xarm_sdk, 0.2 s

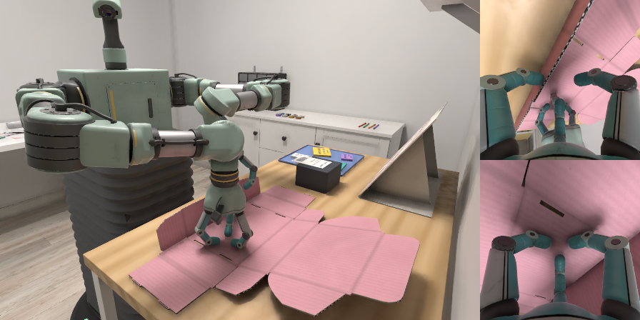R 516 -63 1, 1 0 -100, -100 -1 -1, 29, tips 0 -24 132, 20 11 132, -19 11 132. L 452 51 64, 33 0 -95, 47 87 17, 50, tips 0 32 133, 30 -17 133, -28 -16 132. Base. Camera 879 -479 396, -58 74 -33, 79 62 1
right.set_servo_cartesian([515.7, -62.7, 1.4, -179.2, 0.1, -89.6])
right.set_gripper_position(176)
right.move_thumb(0.0, -23.5, 132.2)
right.move_index(19.7, 11.1, 131.6)
right.move_middle(-19.2, 10.9, 131.7)
left.set_servo_cartesian([452.1, 51.0, 63.7, 170.1, 16.3, 148.7])
left.set_gripper_position(297)
left.move_thumb(0.0, 31.7, 132.9)
left.move_index(30.3, -17.2, 132.8)
left.move_middle(-27.5, -16.1, 132.3)
base.move(0.0, 0.0, 0.0)

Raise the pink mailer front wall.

right.set_servo_cartesian([515.1, -64.0, -11.8, -179.8, -0.2, -89.6])
right.set_gripper_position(316)
right.move_thumb(0.0, -31.8, 137.5)
right.move_index(31.2, 17.9, 138.2)
right.move_middle(-30.7, 16.8, 138.2)
left.set_servo_cartesian([484.2, 50.7, 63.5, 170.2, 16.2, 148.8])
left.set_gripper_position(208)
left.move_thumb(0.0, 32.2, 133.3)
left.move_index(22.3, -13.2, 128.8)
left.move_middle(-27.7, -16.3, 132.4)
base.move(0.0, 0.1, 0.0)
